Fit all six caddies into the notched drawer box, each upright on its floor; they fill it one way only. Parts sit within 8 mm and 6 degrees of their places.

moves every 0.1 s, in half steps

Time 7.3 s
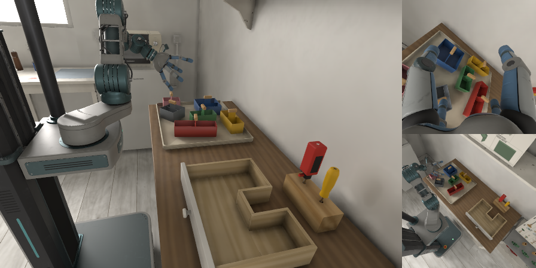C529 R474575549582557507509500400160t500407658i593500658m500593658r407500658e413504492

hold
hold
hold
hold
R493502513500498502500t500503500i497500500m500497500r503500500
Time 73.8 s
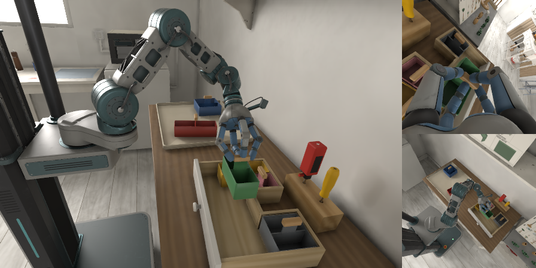C529 R533591385511564424401500485042t500471658i514500653m500532658r488500652e477510425

R503524490m502449462
R500512498m502449462
R498506502m502449462
R500502502m502449462
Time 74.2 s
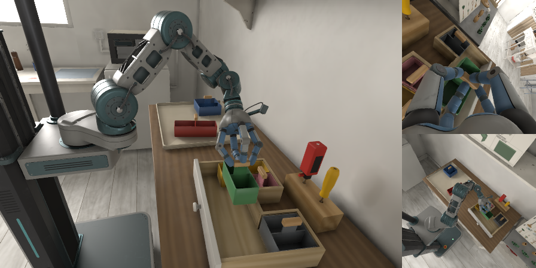C529 R533594384511564424401500486042t500471658i514500653m500532658r488500652e478511425

Rt500536477i479500488m502449462
R500498500m502449461
Rm502449461
Rm502449461
R500504502502500500500m502449461r513501494
R500510502504500500500i479501488m502449461
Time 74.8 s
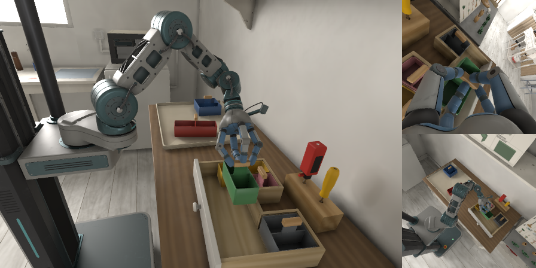C529 R533594384511565425401500486042t500471657i514500653m500532658r488500652e478511425

R500516502506500501500m502448461r513501494
R500522500i480501489m502448461r513501494
R500530500504500500500i480501489m502448461r513501494
R500538500502500500500i480501489m502448460r513501494e508520497
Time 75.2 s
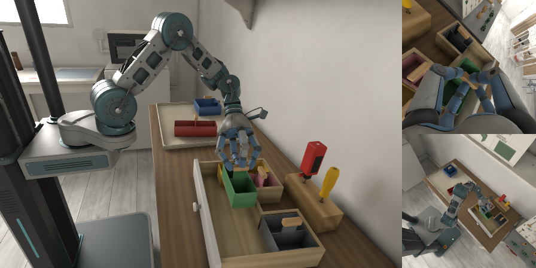C529 R533599385511567427401500486042t500471657i514500653m500532658r488500652e479512424

R502540502i480501489m502448460r513501494
R504540504i480501489m502448460r513501494
R505536508i480501489m502448460r513501494
R505532508t500536476i480501489m502448460r513501494
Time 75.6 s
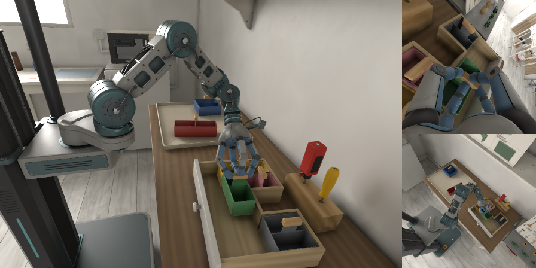C529 R534607385511567427401500486042t500471657i514500653m500532658r488500652e482517425

R504526504i480501489m502448460r513501494
R502520502i480501489m502448460r513501494
R500514500i480501489m502448460r513501494
Ri480501490m502448460r513501494
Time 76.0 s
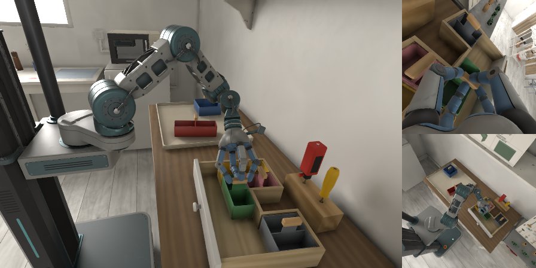C529 R534612386511567427401500486042t500471657i514500653m500532658r488500652e484520427

R500502500i481501490m502448460r513501494
Ri481501490m502448460r513501494
Ri481501489m502448460r513501494
Rt500537476i481501489m502448460r513501494
Ri481501489m502448460r513501494
R500502500t500529484i485501493m502457473r510501496
Rt500510496i495500498m501484494r503500499
R500500500t500499500i501500500m500501500r499500500
Rt500497500i503500500m500503500r497500500
R500500500t500495499i505500500m500505499r495500500
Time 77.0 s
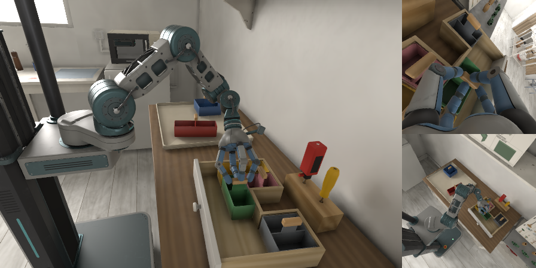C529 R534612386511567427401500486048t500468658i516500654m500535659r487500653e484520427

R500498498t500490499i520500502m500508498r477500503
Rt500491500i525500503m500506499r474500504
R500496500t500497501i518500503m500501500r481500504
Rt500502501i507500502m500498500
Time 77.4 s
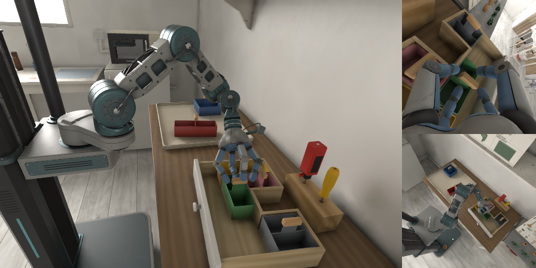C529 R534612386511567427401500486063t500459657i537500656m500541658r464500656e484520426

Rm500497500
hold
hold
hold
R498480502
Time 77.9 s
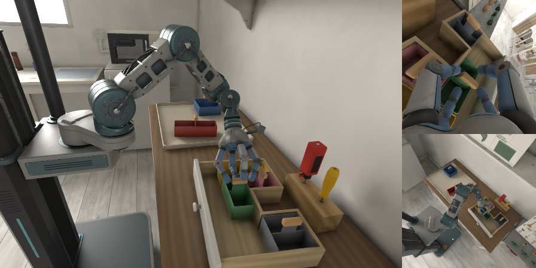C529 R534612386511567427401500486057t500462658i538500657m500538658r462500657e484520426

R497460510
R489442531500496500500
R481436553500492500500
R474442572498480500500
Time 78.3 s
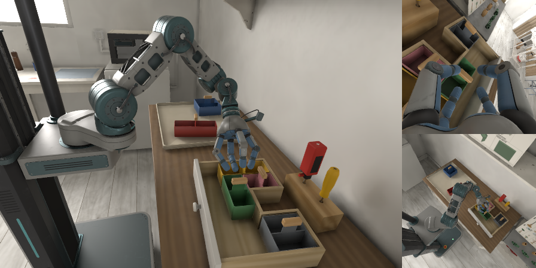C529 R532601392513568428402501483057t500462658i538500657m500538658r462500657e478513428

R471456582498470500500
R471470582496464500500
R471478580498462500500
R471484582498460500500
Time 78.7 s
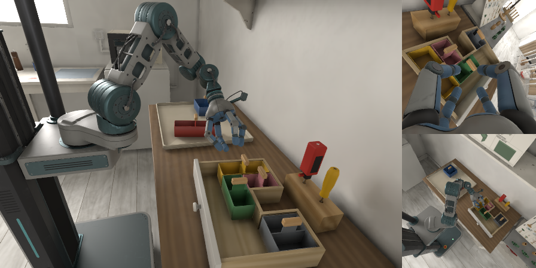C529 R527594409532566432409501459057t500462658i538500657m500538658r462500657e465506432

R468488586498460500500
R466490595498462500500
R463492601498462500500
R463496603498462500500
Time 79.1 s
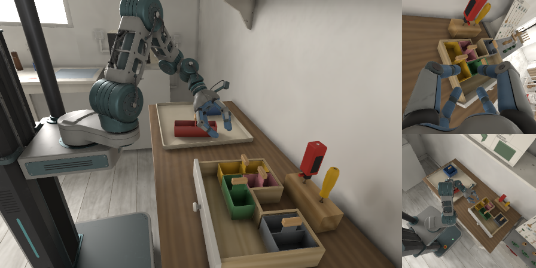C529 R520591429551565443425501434057t500462658i538500657m500538658r462500657e454502436

R465498599498464500500
R468500594498464500500
R470500588500462500500
R471500582500460500500
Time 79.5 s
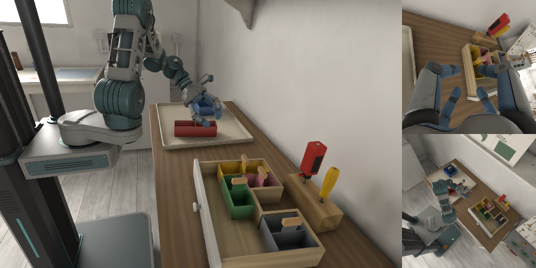C529 R513591449565564458445500416057t500462658i538500657m500538658r462500657e447501441

R471500580500460498500e471500506
R471502582498460498500e473500508
R471500582498460498500e475502508
R470500588500462500500
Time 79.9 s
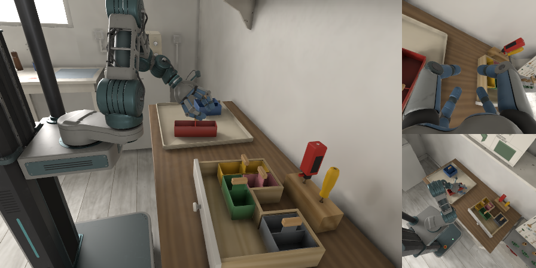C529 R507591467575562478472500404057t500462658i538500657m500538658r462500657e442501442

R468502594500464500500
R465506599500464498500
R465510599500464498500
R470516586500472498500
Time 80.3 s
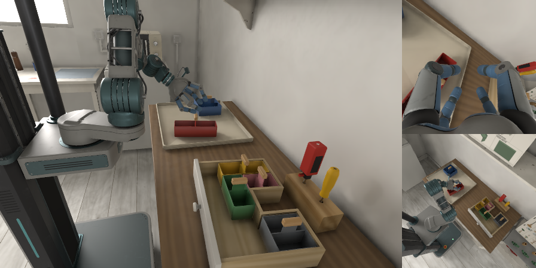C529 R500592488579562498498500400057t500462658i538500657m500538658r462500657e438502448

R478520568500482500500
R486522545502490500500
R492520521502494500500
R497514506
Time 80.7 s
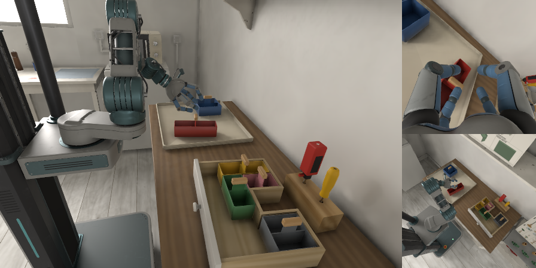C529 R496596498579562505507500400057t500462658i538500657m500538658r462500657e436505455

hold
R500502500
hold
hold
hold
